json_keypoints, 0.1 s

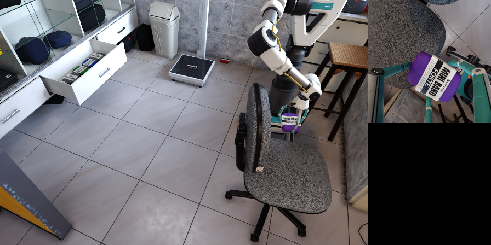R 389 -7 635, 2 1 -100, -100 1 -2, 112, tips 0 -61 199, 57 30 200, -55 29 200. Base. Camera 1411 -461 1650, -67 -12 -73, -17 99 0
{"arm": {"points": [387.6, -7.7, 755.3, 455.4, -7.5, 636.3, 323.3, -6.5, 634.3], "thumb": [0.0, -60.5, 199.3], "index": [57.0, 30.0, 200.4], "middle": [-55.4, 28.8, 200.3]}, "base": [0.0, 0.0, 0.000]}

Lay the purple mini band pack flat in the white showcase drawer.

{"arm": {"points": [376.0, -10.5, 759.2, 435.2, -9.6, 639.5, 318.0, -9.9, 638.9], "thumb": [0.0, -52.7, 199.5], "index": [47.8, 23.4, 200.4], "middle": [-47.3, 24.1, 199.7]}, "base": [0.0, 0.1, 0.000]}
